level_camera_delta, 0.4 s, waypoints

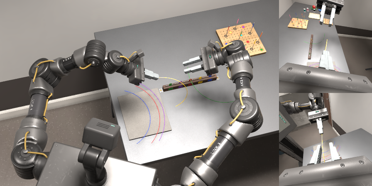R 218 1385 918, -90 43 -7, -8 0 100, 26. L 90 1416 890, 83 56 4, 5 -1 -100, 0. Base. Camera 2483, 2 87 50, 100 -2 0

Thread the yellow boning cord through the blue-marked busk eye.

R463523497499500507500 L523491519501498500500 B500500500
